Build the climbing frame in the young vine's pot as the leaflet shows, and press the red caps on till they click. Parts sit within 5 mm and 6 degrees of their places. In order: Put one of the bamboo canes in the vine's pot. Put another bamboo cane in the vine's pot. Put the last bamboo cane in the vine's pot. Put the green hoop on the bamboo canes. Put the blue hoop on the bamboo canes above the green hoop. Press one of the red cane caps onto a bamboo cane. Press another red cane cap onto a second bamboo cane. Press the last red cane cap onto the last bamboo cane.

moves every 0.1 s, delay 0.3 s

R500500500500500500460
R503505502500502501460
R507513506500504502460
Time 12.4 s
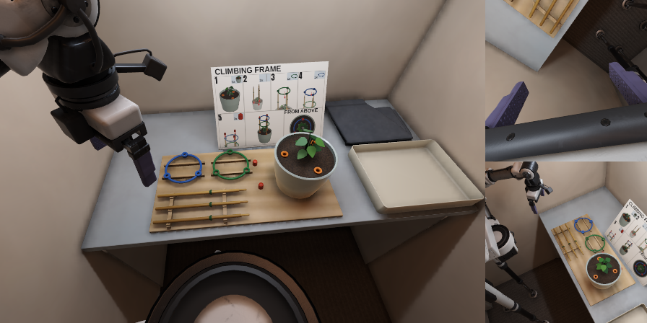C552 R454573308490599498582507443110e418542234

R514525513500508504460
R521537519499513507460e496499531
R526544522499516509460e498496540
R527547524500516509462e500497546
R527548524500516508500e502500552
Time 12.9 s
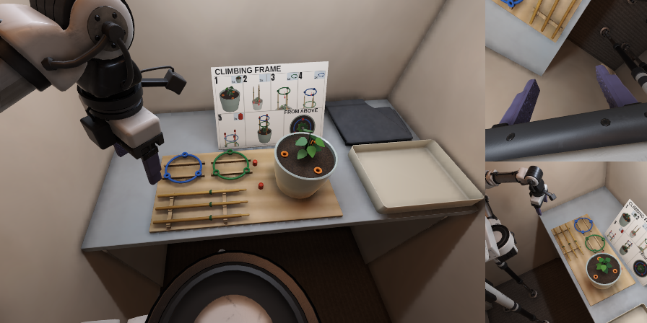C552 R458581312485599499576511436070e417543238

R526548524500517508500e506501555
R525548524500517509500
R525548524500516509500
R524548523500515508500
R522547523500515507500
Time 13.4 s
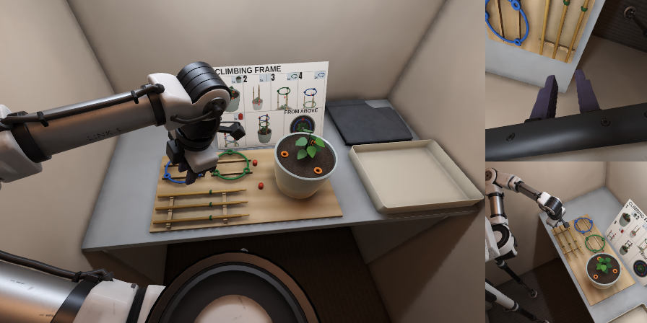C552 R474609326468595505547521414025e419542271

R519546522500514507500e521517552
R517546521500513507500e523520548
R513544520500511506500e519522539
R508542518500510504500e516522529
R503533513500507503500
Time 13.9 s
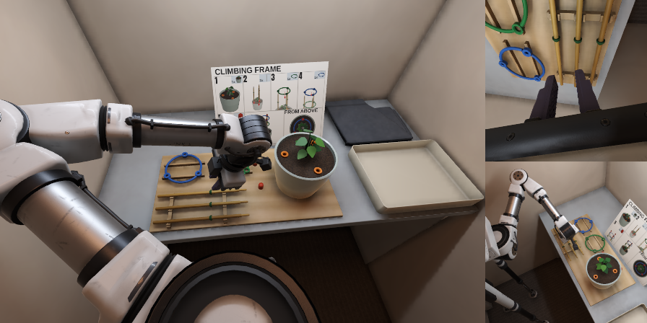C552 R485635338457589515520525405025e430551301

R500523508500504502500
R499512504
R500505502
hold
R500500500
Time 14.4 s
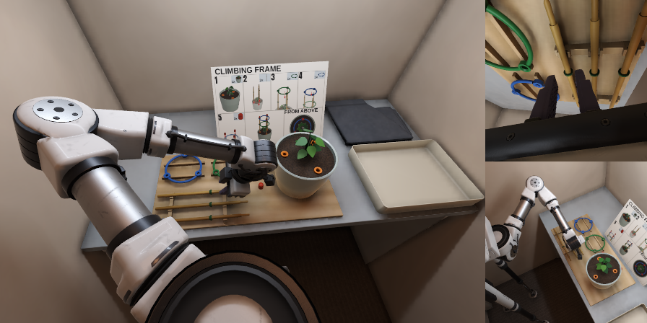C552 R487650344454587519508525404025e436559311

hold
R498501500
R497505501
R494510501
R491515502
R490517503
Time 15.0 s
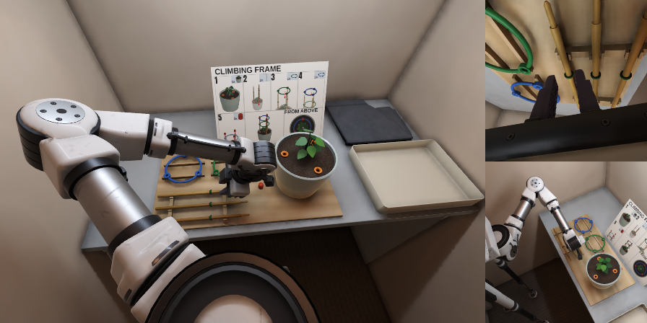C552 R487651344454587519508525404025e435560310

R491516503
R494512503
R496507501
R498504501
hold
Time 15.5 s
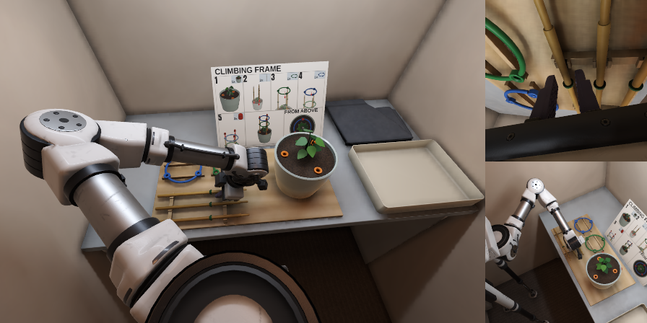C552 R482658345454587519508525404025e434564310

R500500500
R500499500500500500475
hold
R500500500
hold
